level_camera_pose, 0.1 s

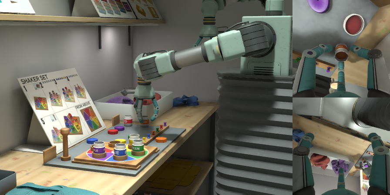R 303 142 2094, 0 100 0, -50 0 -87, 142, tips 0 -82 147, 71 41 147, -71 41 147. L -7 399 1853, 0 100 0, -61 0 79, 52, tips 0 34 146, 29 -17 147, -29 -17 147. Base. Camera 447, 0 16 99, 100 0 0
R576535773500600500450500413142t500500500i500500500m500500500 L498600713500600500439500579052t500500500i500500500m500500500 B500500500

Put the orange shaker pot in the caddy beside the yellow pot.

L498602713500600500439500579052t500499500
